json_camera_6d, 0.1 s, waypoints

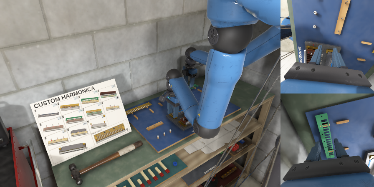R 337 -67 1447, 4 86 51, 52 42 -75, 46. L 177 107 1136, 5 86 51, -52 -41 75, 35. Base. Camera 757, -5 -86 -51
{"right": {"position": [0.337, -0.067, 1.447], "rotation": [0.853, -0.299, 0.429, 0.521, 0.415, -0.746], "gripper": 0.046}, "left": {"position": [0.177, 0.107, 1.136], "rotation": [-0.851, 0.306, -0.428, -0.523, -0.409, 0.748], "gripper": 0.035}, "base": [0.000, 0.000, 0.000]}

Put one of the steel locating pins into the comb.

{"right": {"position": [0.337, -0.067, 1.447], "rotation": [0.849, -0.303, 0.433, 0.526, 0.416, -0.742], "gripper": 0.046}, "left": {"position": [0.123, 0.122, 1.142], "rotation": [-0.849, 0.304, -0.432, -0.526, -0.413, 0.744], "gripper": 0.023}, "base": [0.000, 0.000, 0.000]}
